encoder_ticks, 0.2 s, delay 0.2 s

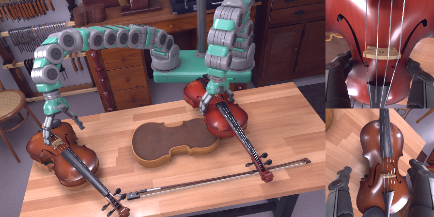R joints 27 21 1 2 18 31 9, 817 -496 161, 40 16 -90, 79 -57 24, 126, tips 0 -75 145, 12 74 147, -12 73 147. L joints -24 8 10 19 -18 26 -44, 592 93 112, 0 0 -100, -44 90 0, 116, tips 0 67 146, 12 -66 147, -12 -67 147. Camera 1527 83 969, -72 -17 -67, -14 98 -11
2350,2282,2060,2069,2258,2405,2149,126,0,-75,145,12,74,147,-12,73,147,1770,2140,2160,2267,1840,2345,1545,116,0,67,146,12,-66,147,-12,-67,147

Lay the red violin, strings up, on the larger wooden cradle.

2350,2282,2060,2068,2259,2406,2149,126,0,-75,145,12,74,147,-12,74,146,1765,2161,2132,2243,1902,2356,1740,101,0,40,149,12,-44,150,-12,-44,150
